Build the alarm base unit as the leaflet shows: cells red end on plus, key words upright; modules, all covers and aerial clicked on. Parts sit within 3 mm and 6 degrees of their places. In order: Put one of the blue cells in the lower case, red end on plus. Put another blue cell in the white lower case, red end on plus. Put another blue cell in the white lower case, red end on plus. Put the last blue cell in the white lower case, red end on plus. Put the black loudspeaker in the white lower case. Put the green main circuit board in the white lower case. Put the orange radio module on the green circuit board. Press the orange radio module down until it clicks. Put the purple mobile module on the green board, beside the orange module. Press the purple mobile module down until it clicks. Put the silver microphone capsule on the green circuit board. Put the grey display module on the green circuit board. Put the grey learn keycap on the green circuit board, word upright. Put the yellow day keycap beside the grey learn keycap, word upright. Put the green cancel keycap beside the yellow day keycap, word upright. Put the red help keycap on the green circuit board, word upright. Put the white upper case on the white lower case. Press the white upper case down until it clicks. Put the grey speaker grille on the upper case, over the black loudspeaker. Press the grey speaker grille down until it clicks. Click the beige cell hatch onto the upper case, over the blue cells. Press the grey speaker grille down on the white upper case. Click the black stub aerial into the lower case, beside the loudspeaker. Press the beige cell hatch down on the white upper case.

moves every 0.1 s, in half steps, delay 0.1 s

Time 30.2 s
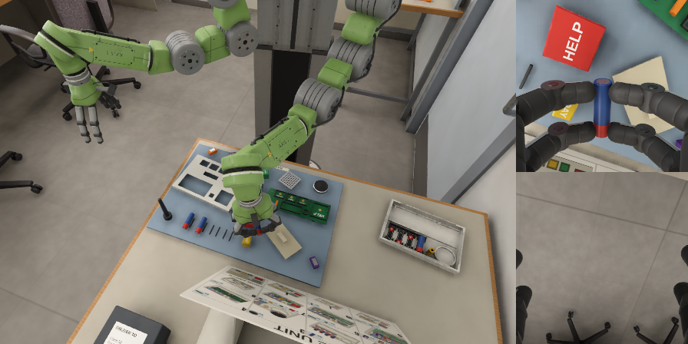C554 R381658419500600500491500400126t518426647i518574647m482574647r482426647e445622451 L498680340512599503596488524008t518512631i518488631m482488631r482512631e535626400

L598500501502426496500
L598500499503426497500e549500504
L598500499503426497500
L598498499503426497500
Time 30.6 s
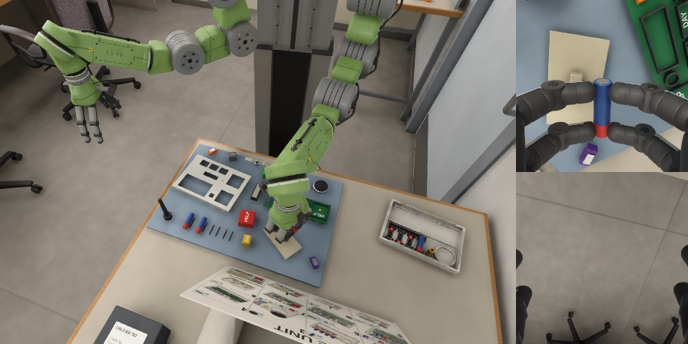C554 R381658419500600500491500400126t518426647i518574647m482574647r482426647e445622451 L519680340509599510568486572008t518512631i518488631m482488631r482512631e547626402

L600500502503428497500
L600500502503428499500
L598498501503428499500
L598498501503426499500
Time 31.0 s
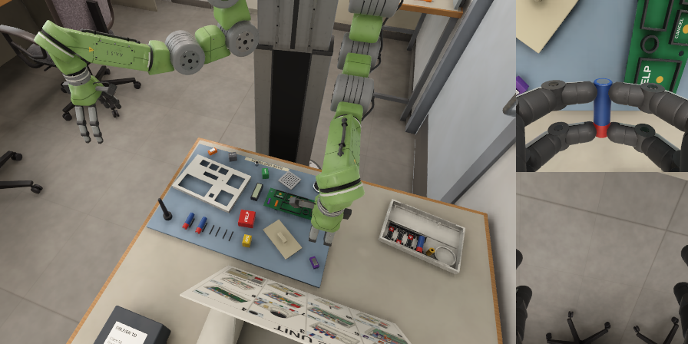C554 R381658419500600500491500400126t518426647i518574647m482574647r482426647e445622451 L540680340503599516521484597008t518512631i518488631m482488631r482512631e557624404

L598498501503426499500
L596500500504428500500e540496502
L596500500504430500500
L598498501503428499500
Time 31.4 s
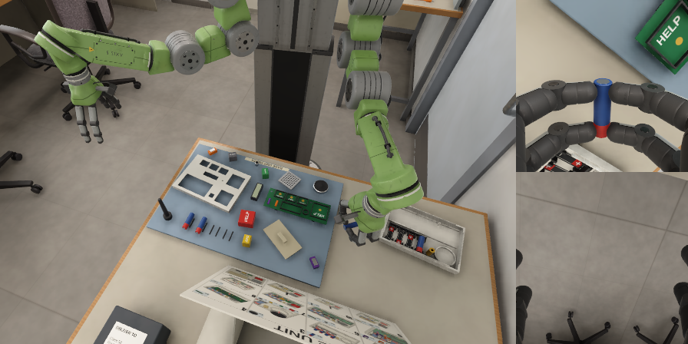C554 R381658419500600500491500400126t518426647i518574647m482574647r482426647e445622451 L561680340493598518466481592008t518512631i518488631m482488631r482512631e567622406

L597498503502428501500
L591504502502434501500
L580508502500442500500
L558514501500458500500
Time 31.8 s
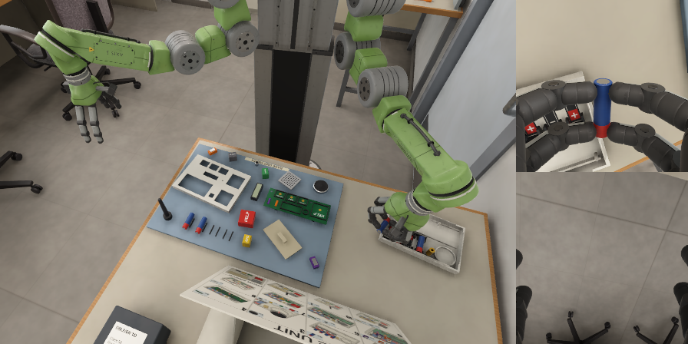C554 R381658419500600500491500400126t518426647i518574647m482574647r482426647e445622451 L581681340484598513425479563008t518512631i518488631m482488631r482512631e576620407

L538520503500472500500
L519520502501486498500
L506516502
L500506500498500499500
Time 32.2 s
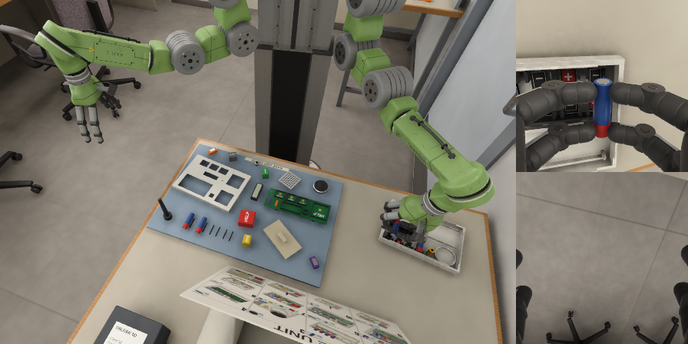C554 R381658419500600500491500400126t518426647i518574647m482574647r482426647e445622451 L588685340482598511415479548008t518512631i518488631m482488631r482512631e580622407

hold
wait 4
L499500502
hold
hold
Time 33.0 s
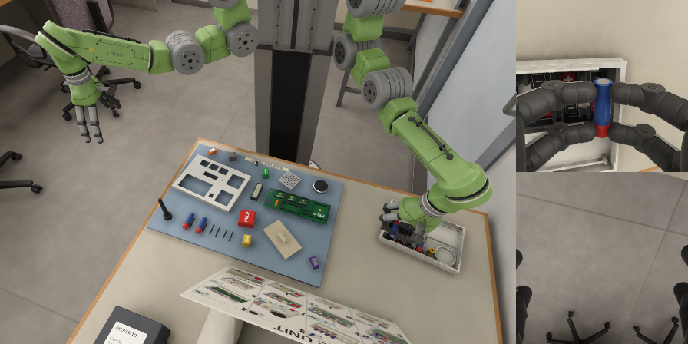C554 R381658419500600500491500400126t518426647i518574647m482574647r482426647e445622451 L588686339482598510415479548008t518512631i518488631m482488631r482512631e579622408

hold
L499506502
L499512502
L501514503497498501500
L501512503e500514504
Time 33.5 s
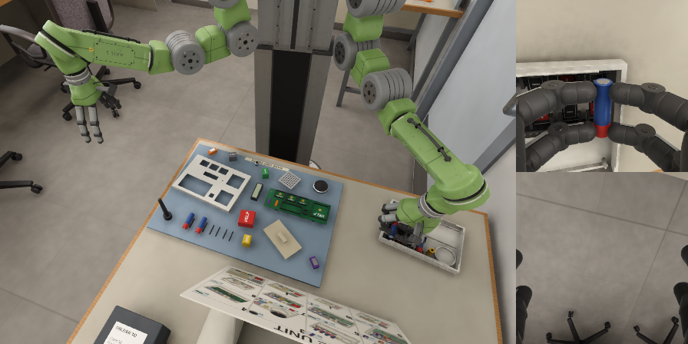C554 R381658419500600500491500400126t518426647i518574647m482574647r482426647e445622451 L587687339482598510415479548008t518512631i518488631m482488631r482512631e579623408

L501510503e502512501
L500506500499500502500e501506498
Re498498499 L500504500e502504496
L500504500
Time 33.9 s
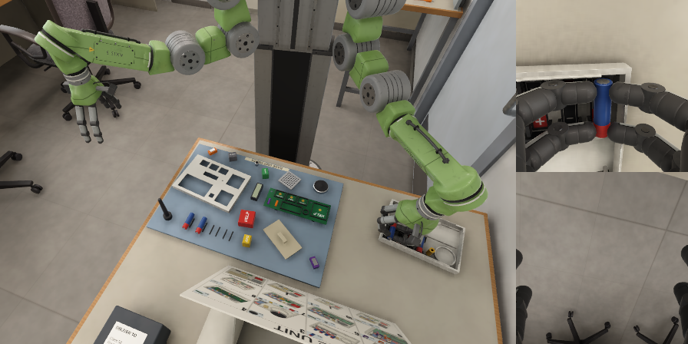C554 R381658419500600500491500400126t518426647i518574647m482574647r482426647e445622451 L587690339481598509415479548008t518512631i518488631m482488631r482512631e579625408

L500504500
L500504500t500496498i500506496m500507496r500493496
Lt500499499i500502499m500502499r500497499
L499504502t500501500i500499500m500499500r500501500
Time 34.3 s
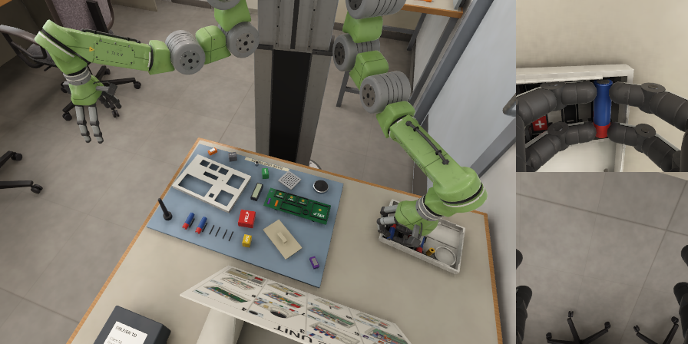C554 R381658419500600500491500400126t518426647i518574647m482574647r482426647e445622451 L587690339481598509415479548008t518512631i518488631m482488631r482512631e580626408

L499502502t500502500
L499498502t500503500i500498500m500498500r500503500
L501496503i500497500m500497500
Lr500503501
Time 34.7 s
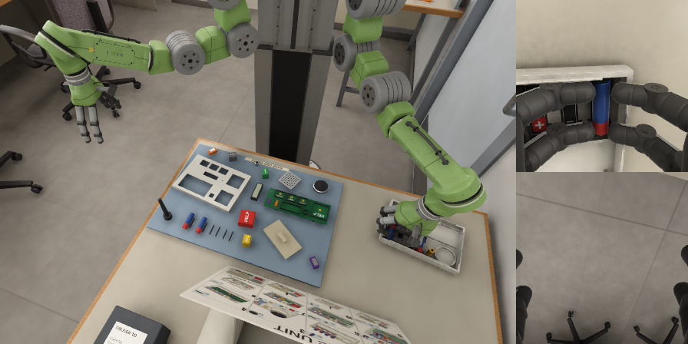C554 R381658419500600500491500400126t518426647i518574647m482574647r482426647e445622451 L587690339481598509415479548012t518515631i518487631m482486631r482513630e580626408

Lr500502501
hold
hold
L500492500
L500486500
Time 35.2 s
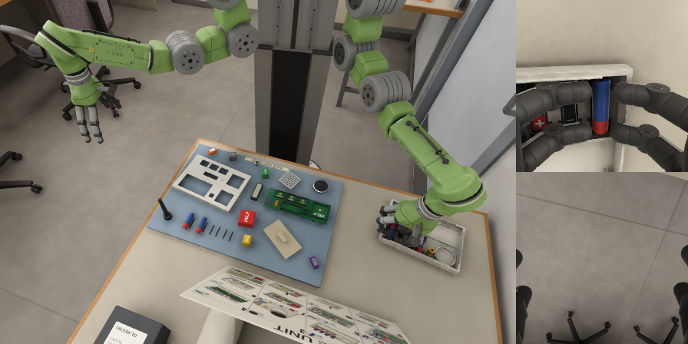C554 R381658419500600500491500400126t518426647i518574647m482574647r482426647e445622451 L587690339481598509415479548015t518516630i518485631m482484631r482515631e580626408

L501484503
L501486503500502500500t500497500i500503500m500503500r500497500
L502490501499514497500t500494500i500505500m500505500r500494500
L503496499496530494500i500505500m500505500
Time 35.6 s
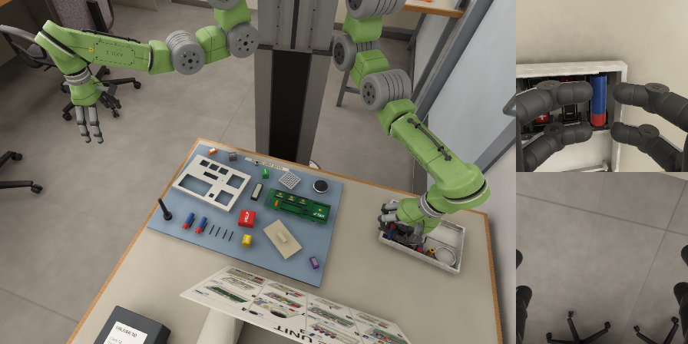C554 R381658419500600500491500400126t518426647i518574647m482574647r482426647e445622451 L587687339481598509416479549012t518514631i518486631m482486631r482514631e579624408

L503498499496548489500t500496500i500505499m500506499r500494499
L504498500495562487500t500497500i500505499m500506499r500494499
L504500500493570486500t500497500i500505500m500505500r500495500
L504500500493572486500t500496500i500505500m500504500r500496500
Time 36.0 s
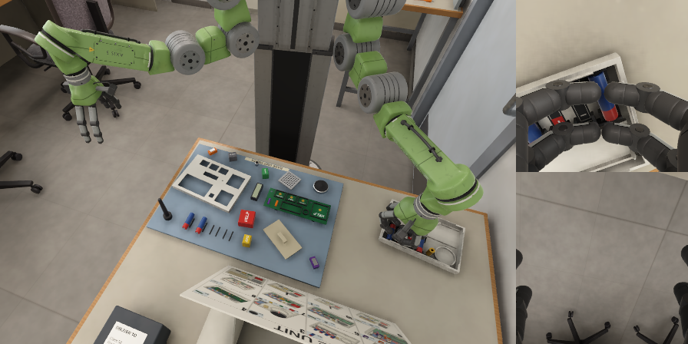C554 R381658419500600500491500400126t518426647i518574647m482574647r482426647e445622451 L588687339493599510440487579000t518508631i518492630m482492630r482507631e578626408

L504498500493570486500t500498500i500501500m500501500r500499500
L504498500492570488500t500496497i500506496m500507495r500492495
L506500501492570488500t500498498i500504497m500505497r500495497
L504500500493570486500i500504498
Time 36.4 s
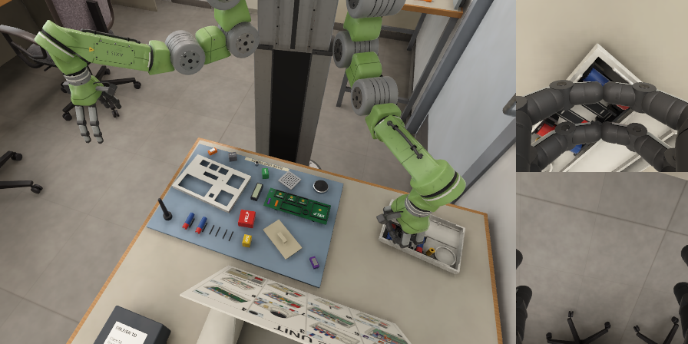C554 R381658419500600500491500400126t518426647i518574647m482574647r482426647e445622451 L590687338507600504488496599000t518506630i518494630m482494630r482506631e575631411

L504500500493570486500
L506500501493566486500i500503499m500504498
L506504502494554489500t500499499r500497498
L504508502497538492500m500503498
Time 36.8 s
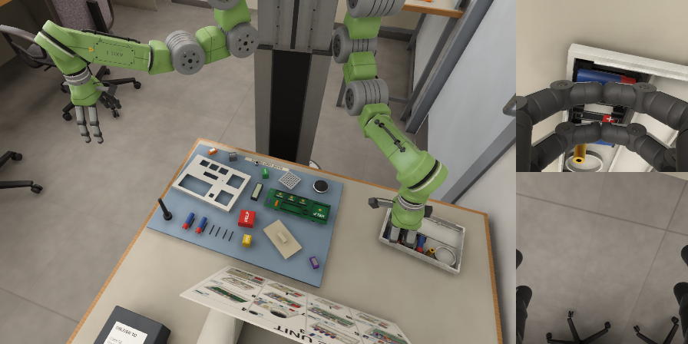C554 R381658419500600500491500400126t518426647i518574647m482574647r482426647e445622451 L591687338517598493537500593000t518507630i518494630m482494630r482506631e573637417

L502508501500520496500
L502508501
L502504501
L503502503
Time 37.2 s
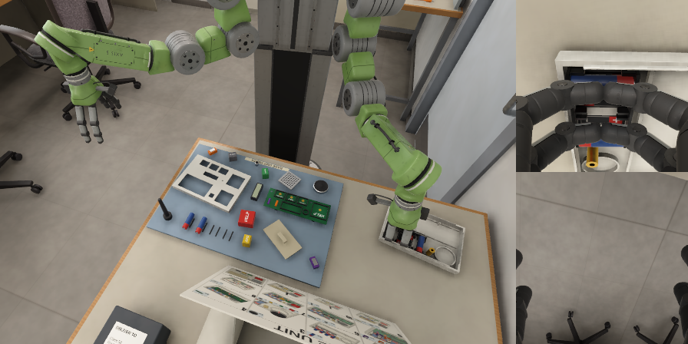C554 R381658419500600500491500400126t518426647i518574647m482574647r482426647e445622451 L591689337519598490549499587000t518507630i518494630m482493630r482506631e572639419

L502500505t500496497i500506496m500507496r500493496
L504500506t500490493i500515489m500516489r500484489
L504500506t500485489i500522483m500523482r500477482
Lt500485489i500522483m500523482r500477481e501514503
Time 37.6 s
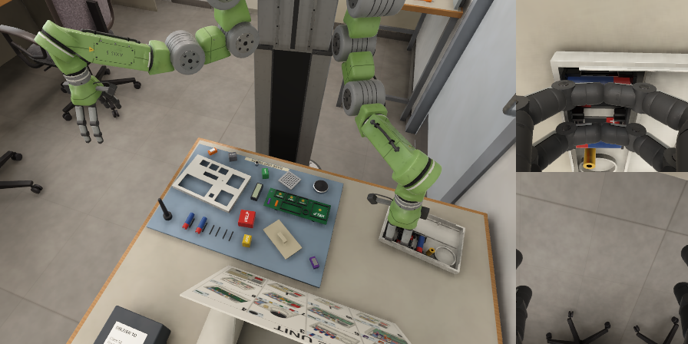C554 R381658419500600500491500400126t518426647i518574647m482574647r482426647e445622451 L592689338519598490549499587000t518506629i518495629m482494630r482505630e572640420

L503500503m500523483r500477482
Lt500486490
hold
L501498503
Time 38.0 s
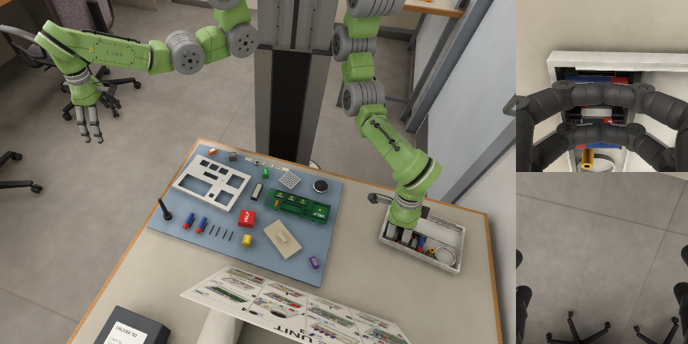C554 R381658419500600500491500400126t518426647i518574647m482574647r482426647e445622451 L592689338519598490549499587000t518505629i518495629m482495629r482505630e572641420

hold
hold
L499492502
L497484501499502502500
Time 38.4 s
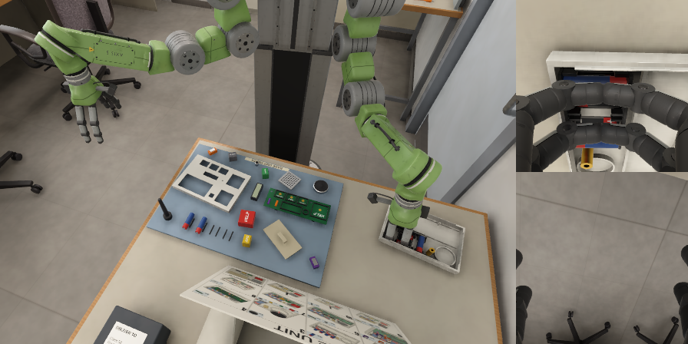C554 R381658419500600500491500400126t518426647i518574647m482574647r482426647e445622451 L592689339519598490549499587000t518505629i518495629m482495630r482505630e572641420

L481476503499506502500
L461472505499512502500i500521484
L430476506500522504500t500492493i500515489m500516488r500484488
L405484509502530505500t500503499i500500498m500501497r500499497
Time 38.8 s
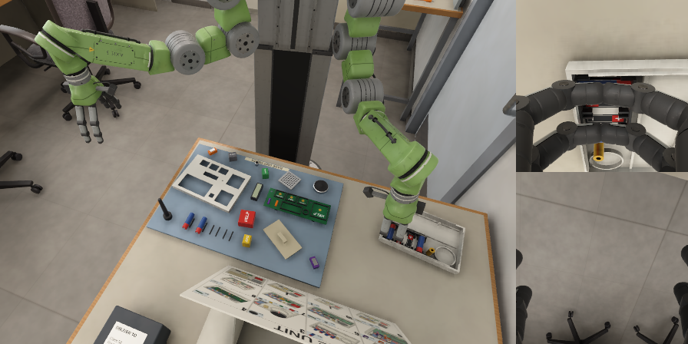C554 R381658419500600500491500400126t518426647i518574647m482574647r482426647e445622451 L586684339517598488555501584000t518505629i518495629m482495630r482505630e571639421

L387492510502536505500t500511501i500489501m500489500r500511500
L379496508501538507500t500511502i500487502m500488501r500512501
L376500509503538508500m500490502
L376500509503538508500i500495501
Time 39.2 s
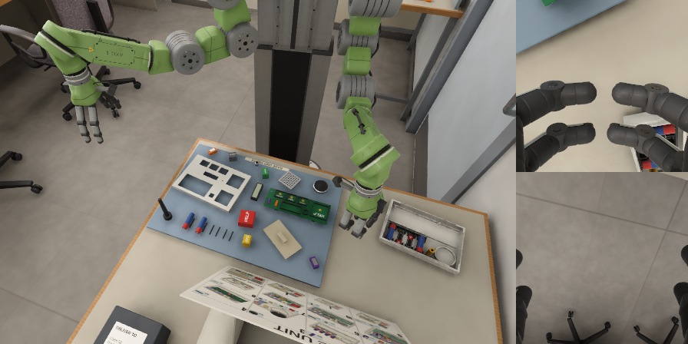C554 R381658419500600500491500400126t518426647i518574647m482574647r482426647e445622451 L560682341510599486575502566014t518516630i518486630m482486630r482514630e567638424

L376498509503538508500t500501500
L374498509504540506500t500499500
L374498509504540506500m500501500
L376498509505538509500i500501500r500499500
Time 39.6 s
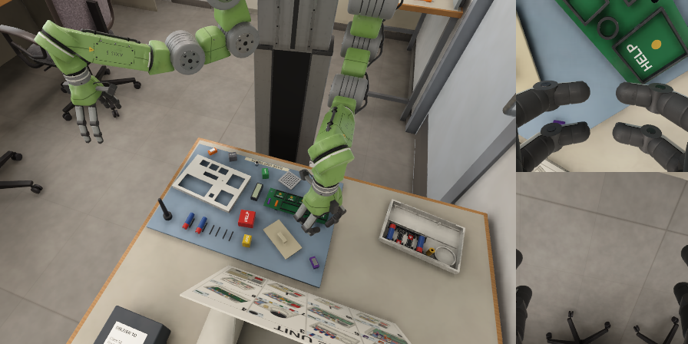C554 R381658419500600500491500400126t518426647i518574647m482574647r482426647e445622451 L533682342502599487591503542018t518517631i518483631m482483630r482517630e561637421

L377498508506538507500
L374498509506540507500
L374498509504540506500
L376498509504538506500
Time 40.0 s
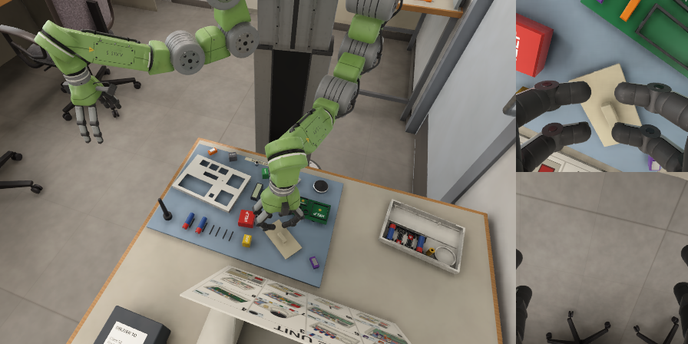C554 R381658419500600500491500400126t518426647i518574647m482574647r482426647e445622451 L505682344495600492599506515016t518516631i518484630m482484630r482516630e551633414

L377498508507538505500
L377496508507538505500
L377496508504538506500
L381498507505538504500
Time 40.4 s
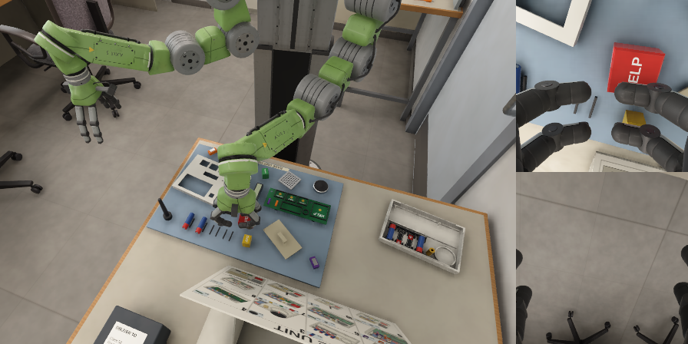C554 R381658419500600500491500400126t518426647i518574647m482574647r482426647e445622451 L478682346492600498599508487016t518516631i518484630m482484630r482516630e536627406

L401502507505532504500
L424506504503524503500
L455508502501514503500
L480504500498506504500
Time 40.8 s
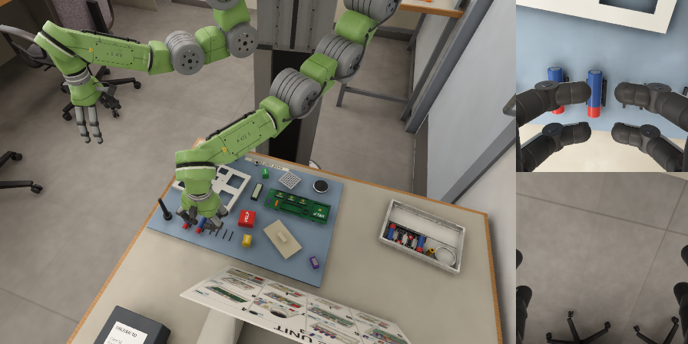C554 R380658419500600500491500400126t518426647i518574647m482574647r482426647e445622451 L458683347492600504594509466016t518516631i518484630m482484630r482516630e521618399

L495502502
hold
hold
hold
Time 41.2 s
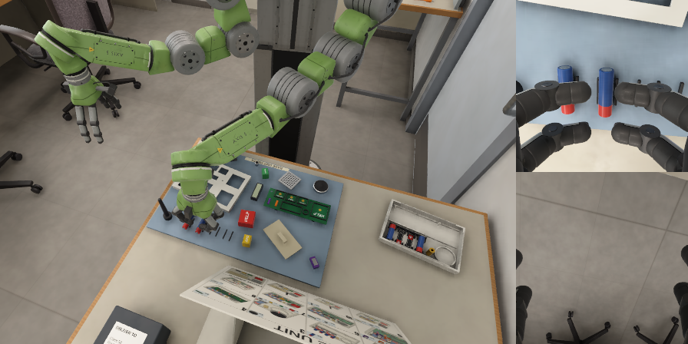C554 R381658419500600500491500400126t518426647i518574647m482574647r482426647e445622451 L456684348490599504593510465016t518516631i518484630m482484630r482516630e519617398

L504506500e497490497
L504514500
L504522500
L504530502t500498500i500502500m500502500r500498500
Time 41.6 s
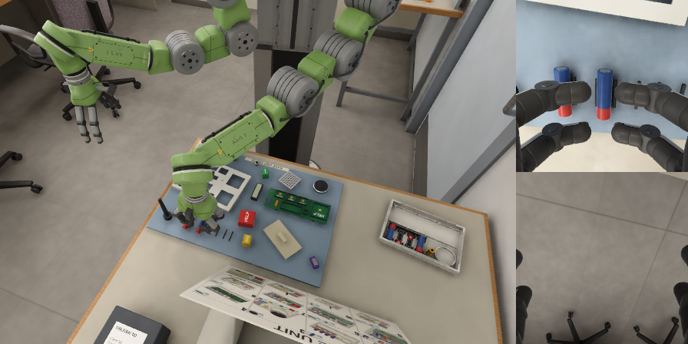C554 R381658419500600500491500400126t518426647i518574647m482574647r482426647e445622451 L456686347490599504593510465016t518516631i518484630m482484630r482516630e519616398

L504524502500502500500t500498499i500503499m500503499r500497499
L502514501t500498500i500502500m500502500r500498500
L502506501t500499499i500502499m500502499r500498499
Lt500497498i500505498m500505498r500495498
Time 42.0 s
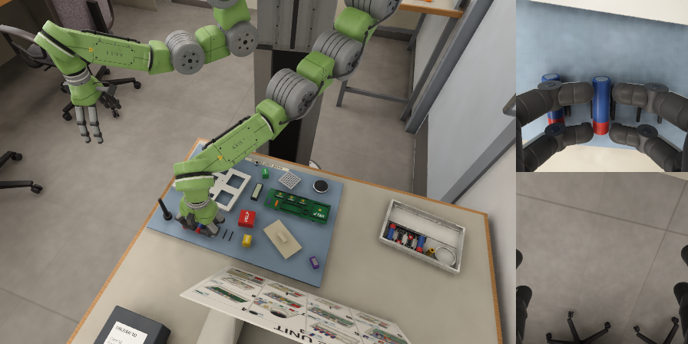C554 R381658419500600500491500400126t518426647i518574647m482574647r482426647e445622451 L456691347491599504593510464012t518514630i518486630m482486630r482514630e518617397

Lt500500501i500500501m500500501r500500501
Lt500499501i500498501r500501501
Li500501500m500501500r500499500
Lt500498499i500505498m500504498r500495498
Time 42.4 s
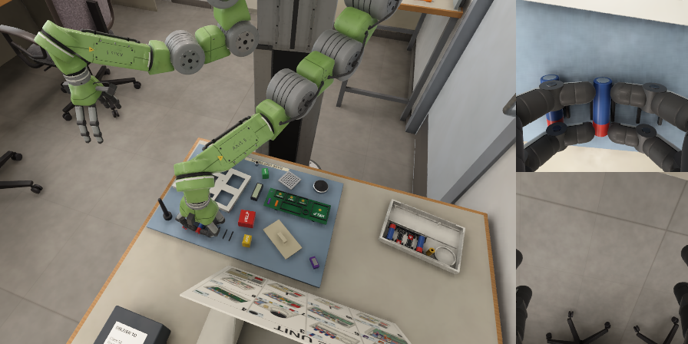C554 R381658419500600500491500400126t518426647i518574647m482574647r482426647e445622451 L456691347490599504593510464010t518513631i518487630m482487630r482513630e518617397

Lt500497498i500506497m500506497r500494497
hold
Lt500497498i500506497m500506497r500494497
Lt500496498i500507497m500507497r500493497
Lt500496497i500508496m500508496r500492496
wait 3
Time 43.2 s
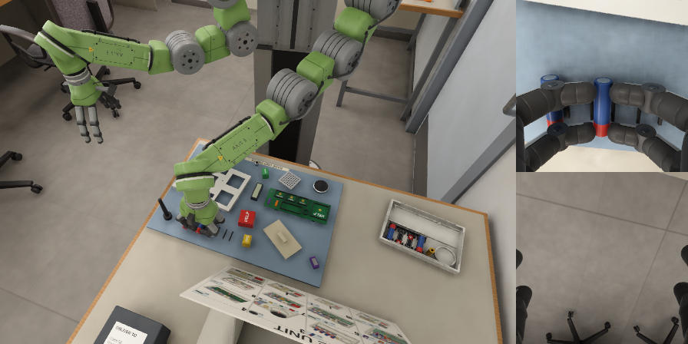C554 R381658419500600500491500400126t518426647i518574647m482574647r482426647e445622451 L456691347490599504593510464009t518513630i518488630m482488630r482513630e518617397

hold
L505498504
hold
L504498502
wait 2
L504490502
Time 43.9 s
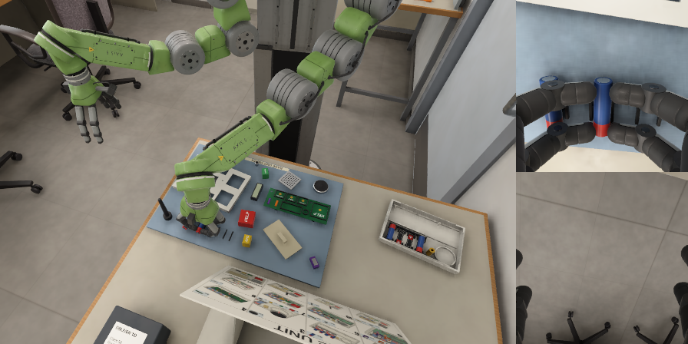C554 R381658419500600500491500400126t518426647i518574647m482574647r482426647e445622451 L457691347490599504593510464009t518513630i518488630m482488630r482513630e519618397

L508482501
L526472500
L548466499
L579468495500502500500
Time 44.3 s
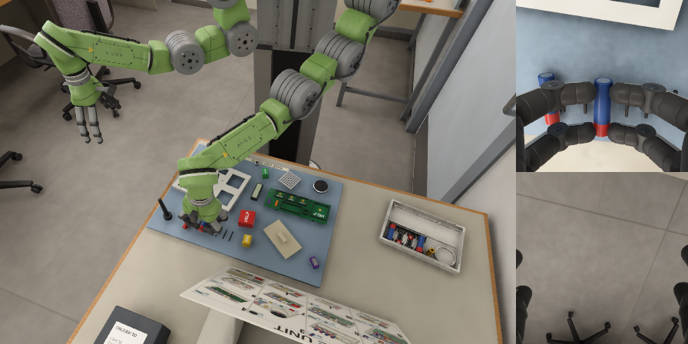C554 R380658419500600500491500400126t518426647i518574647m482574647r482426647e445622451 L460687347490599504593510464009t518513630i518488630m482488630r482513630e521618398

L605472493500504500500e566532518
L621476494e572534520
L626480491503504499500
L628484490
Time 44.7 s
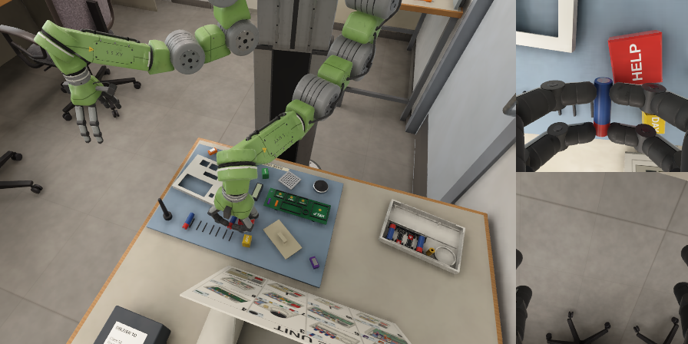C554 R381658419500600500491500400126t518426647i518574647m482574647r482426647e445622451 L482681345489599503592511462009t518513630i518488630m482488630r482513630e535625403

L630484491501504498500
L630482493501504498500
L630482493501504498500
L630488491501504498500
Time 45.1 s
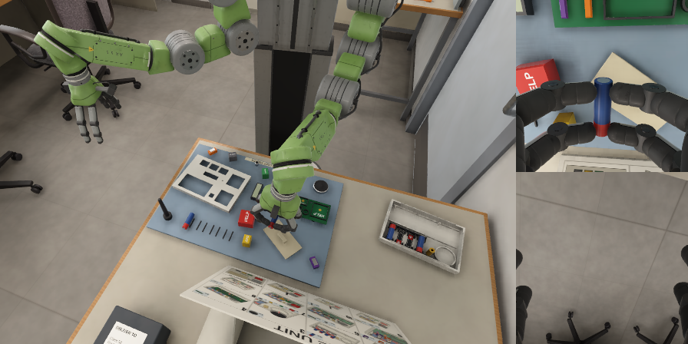C554 R381658419500600500491500400126t518426647i518574647m482574647r482426647e445622451 L510678343489599503591511460009t518513630i518488630m482488630r482513630e550628408

L630494491501504498500
L628502490502504496500
L628508490501504498500e540512502
L630512491501504498500e539514500
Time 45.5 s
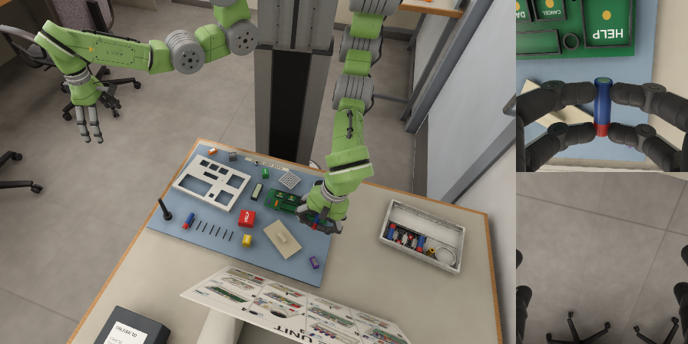C554 R381658419500600500491500400126t518426647i518574647m482574647r482426647e445622451 L537677341490599504589511457009t518513630i518488630m482488630r482513630e560630412

Re500498500 L630514493501504498500e538514497
L630514493501504498500
L630512491501504498500
L628514492501504498500
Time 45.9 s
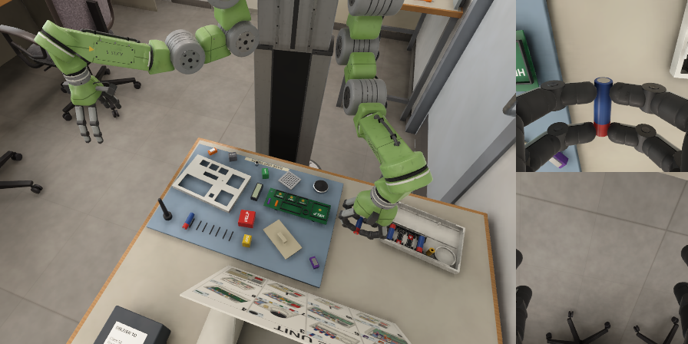C554 R381658419500600500491500400126t518426647i518574647m482574647r482426647e445622451 L565680339490599505588511454009t518513630i518488630m482488630r482513630e569633412

L621516492499504497500
L604516493
L579516495498502499500t500496499r500491495
L549516497
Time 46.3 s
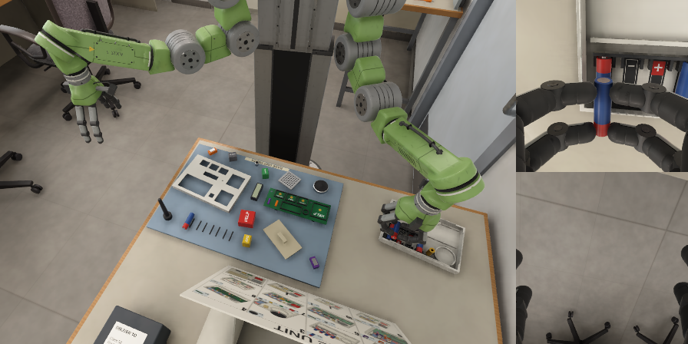C554 R381658419500600500491500400126t518426647i518574647m482574647r482426647e445622451 L589683337490599505587511452009t518513630i518488630m482488630r482513630e577634408

L523512501
L508504501
hold
hold
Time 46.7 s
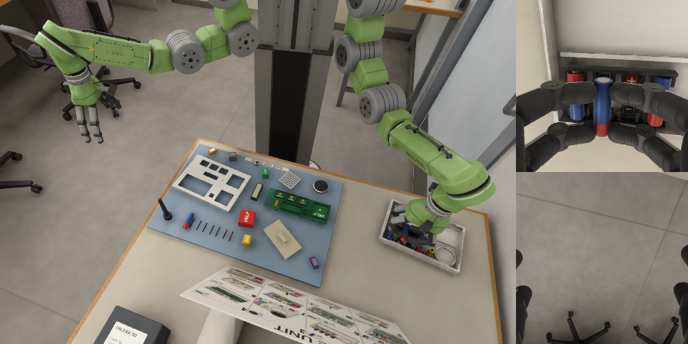C554 R381658419500600500491500400126t518426647i518574647m482574647r482426647e445622451 L594686337490599505587511452008t518513631i518488630m482488630r482513630e580635407

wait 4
L499500502
hold
hold
hold
L499504502501500498500
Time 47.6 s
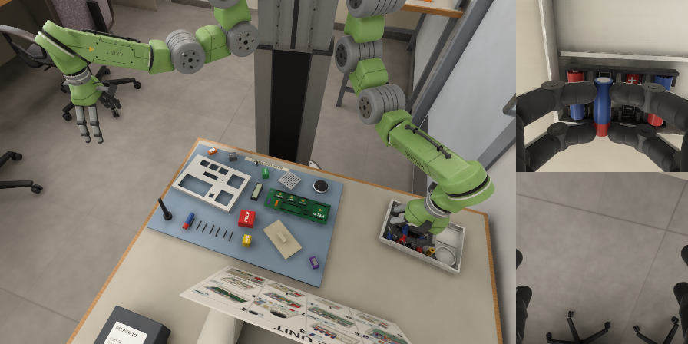C554 R381658419500600500491500400126t518426647i518574647m482574647r482426647e445622451 L594686337491599505587511452008t518513631i518488630m482488630r482513630e580635407

L497510501
L498512499
L498512499
L500508500500500500500
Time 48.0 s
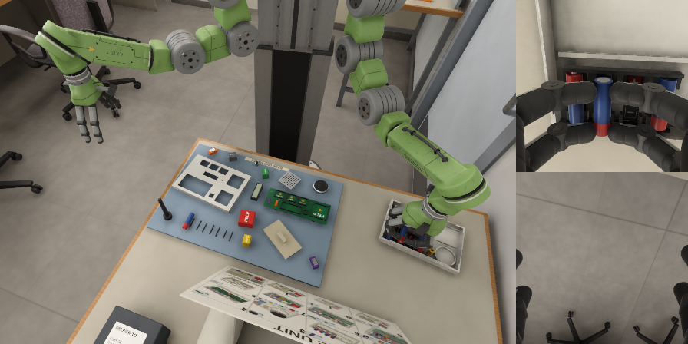C554 R381658419500600500491500400126t518426647i518574647m482574647r482426647e445622451 L593688336491599505587510452008t518513631i518488630m482488630r482513630e579636407

L501506503
L502504505
L502504505
L501504503
